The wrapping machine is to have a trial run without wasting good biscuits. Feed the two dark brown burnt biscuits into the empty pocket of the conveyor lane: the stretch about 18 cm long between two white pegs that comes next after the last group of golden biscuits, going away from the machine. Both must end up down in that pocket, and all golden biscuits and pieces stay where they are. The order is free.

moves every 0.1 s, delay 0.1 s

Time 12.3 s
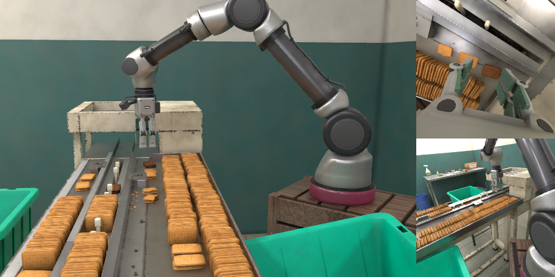C512 R447573587500600499465501594061

R501500503
hold
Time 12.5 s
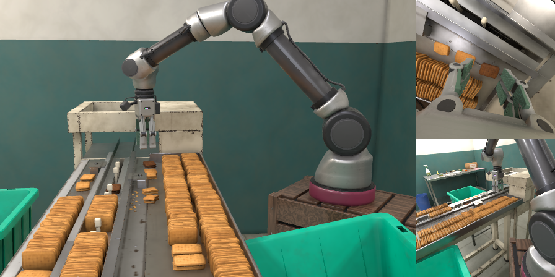C512 R447574588500600500466500594061

hold
R501498500
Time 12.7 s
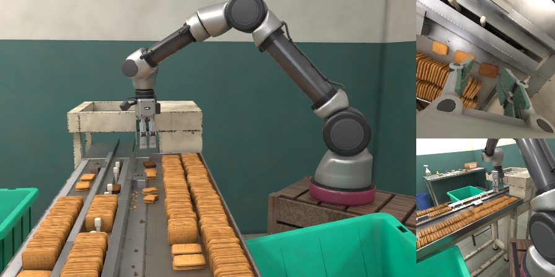C512 R447574589500600500466500594061

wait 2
R502504504500500500504
R502512508
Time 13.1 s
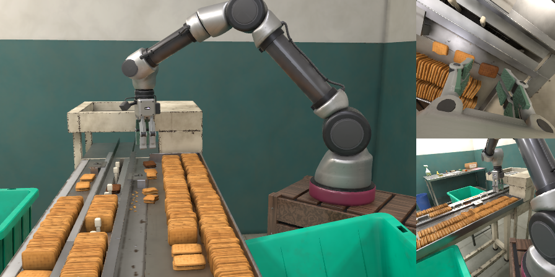C512 R447574589500600500466500594061

R502520510500501500500
R502525509
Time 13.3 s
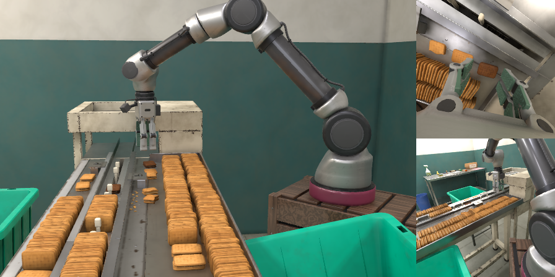C512 R447576590500600500466500594061

R502526507
R502523504
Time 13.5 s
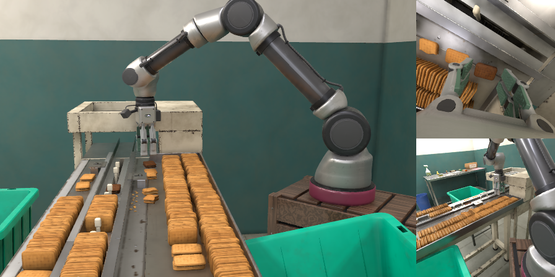C512 R447582592500600500466500594064

R502517501
R501511500
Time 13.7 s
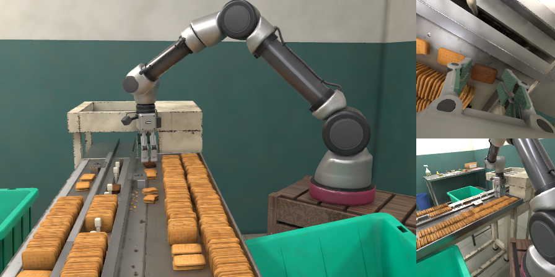C512 R447587593500600500466500594065

R501506500
hold
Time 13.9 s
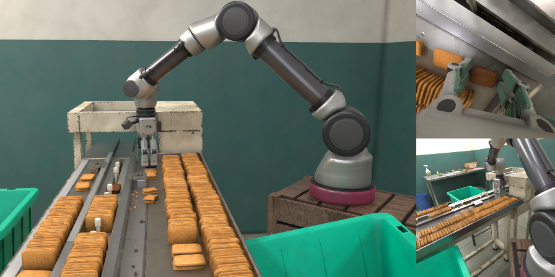C512 R447590593500600500466500594064

R502500501
hold
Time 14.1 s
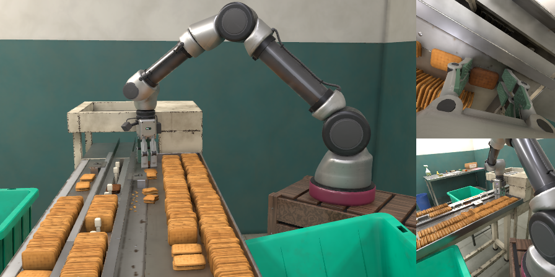C512 R447591593500600500466500594064

hold
R502499501500500500489
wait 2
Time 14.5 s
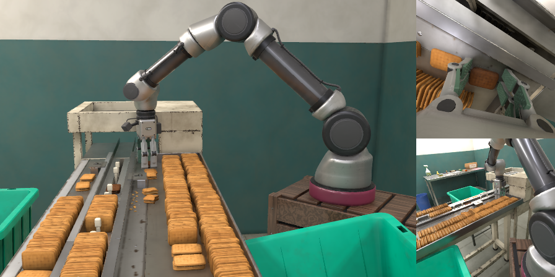C512 R447591593500600500466500594064

hold
hold
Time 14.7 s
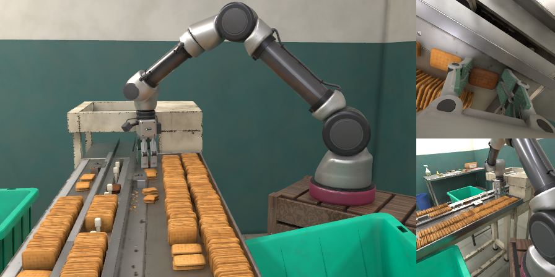C512 R447591593500600500466500594058

hold
R501493498
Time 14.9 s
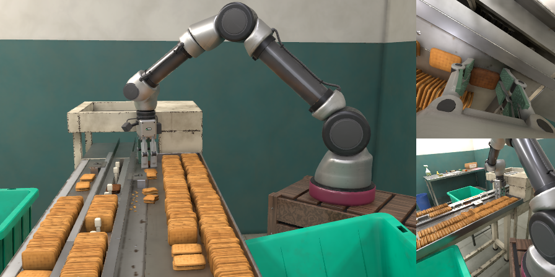C512 R447591593500600500466500594056

R502484496
R502473492500501500500
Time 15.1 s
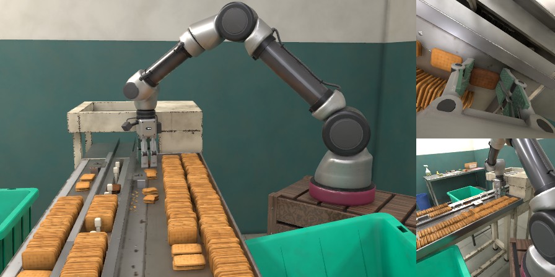C512 R447590593500600500466500594057

R502464489500502500500
R498459481500503500500
